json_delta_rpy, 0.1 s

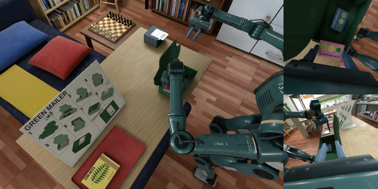R 555 -203 1027, -1 97 -25, 100 1 0, 29. L 494 93 927, 5 -20 -98, -98 -17 -2, 74. Base. Camera 322 618 1704, 30 -44 -85, -82 -57 0

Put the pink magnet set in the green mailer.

{"left": {"position": {"x": 1.0, "y": -29.7, "z": -2.3}, "rotation": {"roll": 0.1, "pitch": 0.1, "yaw": -2.6}, "grip": 0.61}}
